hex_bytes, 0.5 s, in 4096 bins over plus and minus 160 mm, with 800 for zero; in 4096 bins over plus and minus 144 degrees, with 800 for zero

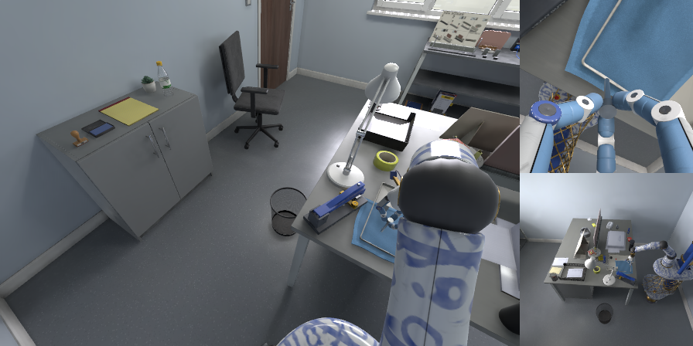R 419 613 389, 0 100 0, 87 -1 -49, 13, tips 0 -13 146, 13 8 147, -14 8 146. Base. Head 31 46. Camera 764, 0 72 70, 100 0 0

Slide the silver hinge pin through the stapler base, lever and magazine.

800800800800800800FFF8008008008008008008008008006DD800800800800
